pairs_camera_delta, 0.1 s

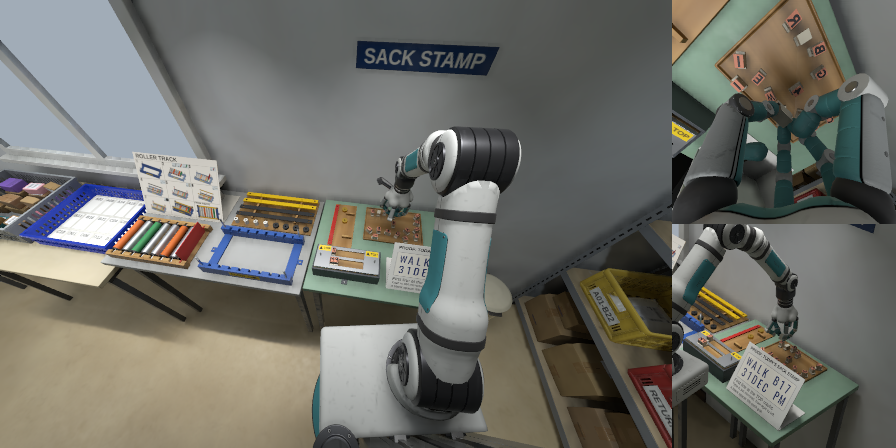R 247 -50 949, 3 54 84, 99 12 -12, 16, tips 0 -24 146, 26 -9 109, 7 10 146, -7 10 147, -26 -8 108. Base. Camera 851, 0 -62 -78

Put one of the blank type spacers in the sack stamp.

position x=-45 y=+25 z=-43 rotation rx=-3.0 ry=-14.6 rz=-15.9 grip=-15 thumb thumb_x=+0 thumb_y=+8 thumb_z=-4 index index_x=+0 index_y=+0 index_z=+0 middle middle_x=-4 middle_y=-6 middle_z=-4 ring ring_x=+4 ring_y=-6 ring_z=-4 little little_x=+0 little_y=+0 little_z=+0 | base forward=+0 left=+0 turn_left=+0.0
